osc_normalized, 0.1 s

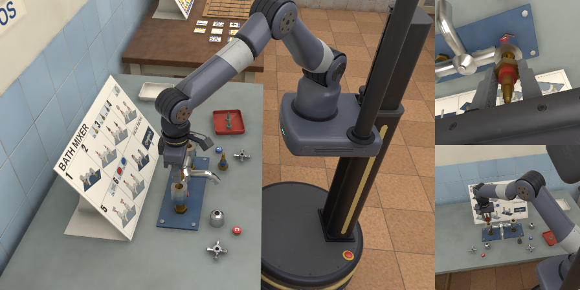R 513 377 980, 0 0 -100, 10 99 0, 29. Base. Camera 430 1111 1732, -2 -75 -66, -100 1 2

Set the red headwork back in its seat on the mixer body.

[-0.004, 0.003, -0.024, 0.000, 0.000, 0.000, 1.00, 0.000, 0.000, 0.000]
